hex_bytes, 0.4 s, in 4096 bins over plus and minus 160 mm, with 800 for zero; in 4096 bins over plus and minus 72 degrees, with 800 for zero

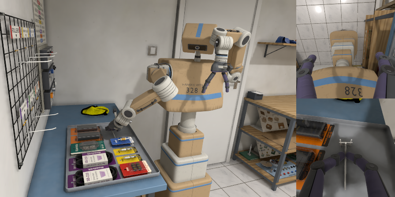R -181 530 1112, -36 62 70, 89 0 46, 0, tips 0 -9 146, 0 7 147. L 365 227 1015, 0 100 0, -94 0 -35, 126, tips 0 75 146, 0 -74 147. Base. Camera 566, 2 28 96, 100 -7 0

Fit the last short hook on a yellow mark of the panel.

8EE804744800800800FFF8008177FF8007F47FE800800800800800800000800800800800800800800800800
